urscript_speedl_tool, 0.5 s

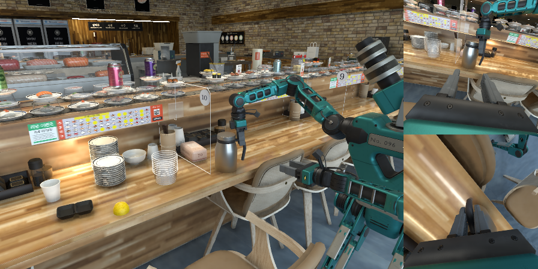R 188 469 1276, 13 99 2, 10 1 -100, 19. L 327 462 980, -60 9 79, 80 0 60, 50. Camera 1325, 0 32 95, 100 1 0

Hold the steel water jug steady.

speedl(in_tool([-0.002, 0.087, -0.001, -0.10, 0.01, 0.68]), a=5) # right
rq_move(255) # right
speedl(in_tool([-0.034, 0.002, 0.127, 0.06, 0.00, -0.01]), a=5) # left
rq_move(120) # left
